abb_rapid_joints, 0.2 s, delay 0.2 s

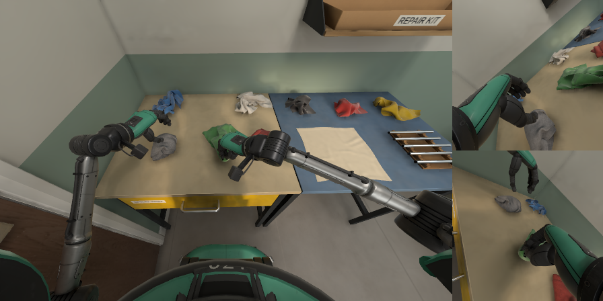R joints 42 43 -60 124 31 -56 29, 430 1 867, 16 15 -98, 71 67 21, 0, tips 14 53 120, 22 55 126, 4 56 125, -13 49 122, -28 51 110. L joints 1 16 8 126 38 -59 -16, 507 220 917, 44 -17 -88, -83 30 -47, 46, tips 15 -16 124, 21 -77 125, 4 -77 125, -13 -79 122, -28 -81 109. Torso joints 254. Base. Head 0 46. Camera 128 0 1299, 61 0 -79, 0 -100 0
T_ROB_R: MoveAbsJ [42.4,43.0,-60.3,124.5,30.5,-55.7,29.3], vmax, fine, tool0;
T_ROB_R: g_MoveTo 0.0;
T_ROB_R: Set_thumb [13.6,53.0,119.6];
T_ROB_R: Set_index [21.5,55.1,125.7];
T_ROB_R: Set_middle [3.5,56.1,125.4];
T_ROB_R: Set_ring [-12.7,49.3,121.8];
T_ROB_R: Set_little [-27.8,51.4,109.5];
T_ROB_L: MoveAbsJ [1.4,16.0,8.5,126.2,37.7,-59.1,-16.3], vmax, fine, tool0;
T_ROB_L: g_MoveTo 46.0;
T_ROB_L: Set_thumb [14.9,-16.3,124.4];
T_ROB_L: Set_index [20.9,-77.3,125.3];
T_ROB_L: Set_middle [3.9,-77.3,125.4];
T_ROB_L: Set_ring [-12.5,-78.8,122.0];
T_ROB_L: Set_little [-27.7,-80.7,109.1];
Set_torso [253.9];
Set_base [0.0,0.0,0.0];
Set_head [0.0,46.0];

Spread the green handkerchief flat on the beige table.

T_ROB_R: MoveAbsJ [39.6,42.6,-63.4,127.7,28.2,-62.2,31.4], vmax, fine, tool0;
T_ROB_R: Set_thumb [18.2,68.5,110.8];
T_ROB_R: Set_index [20.1,38.8,117.7];
T_ROB_R: Set_middle [4.5,46.9,121.3];
T_ROB_R: Set_ring [-12.7,49.7,121.8];
T_ROB_L: MoveAbsJ [3.5,16.6,7.4,125.1,36.2,-62.2,-14.7], vmax, fine, tool0;
T_ROB_L: g_MoveTo 46.2;
T_ROB_L: Set_thumb [15.0,-16.1,124.4];
T_ROB_L: Set_index [20.9,-78.1,125.8];
T_ROB_L: Set_ring [-12.6,-79.4,121.9];
T_ROB_L: Set_little [-27.7,-81.3,109.2];
Set_base [-0.2,0.0,0.0];
